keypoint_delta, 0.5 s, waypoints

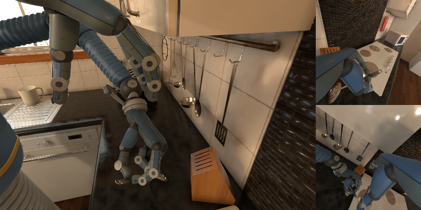R -115 131 311, 0 100 0, 98 0 22, 154, tips 26 -17 196, 37 167 199, 7 168 200, -22 168 194. L -90 425 305, -36 71 -60, -89 -8 45, 0, tips 29 -55 176, 33 -89 179, 11 -71 102, -18 -68 90. Camera 611, -1 48 87, 100 2 0

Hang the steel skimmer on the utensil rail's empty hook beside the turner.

L541484539566456433571456449t501494497i501505496m500500500r500500500
